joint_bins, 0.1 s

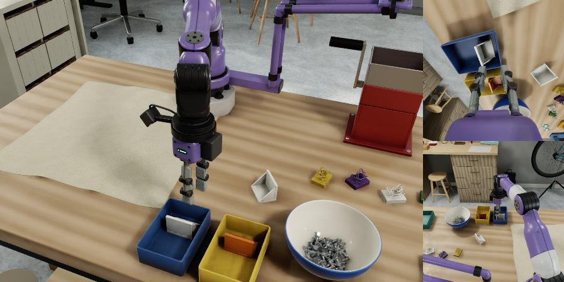R joints -20 47 60 1 71 -61, 413 147 93, 4 1 -100, -98 18 -3, 28. Camera 880 362 567, -75 -30 -59, -37 93 0

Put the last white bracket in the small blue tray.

121 116 150 128 115 151 87
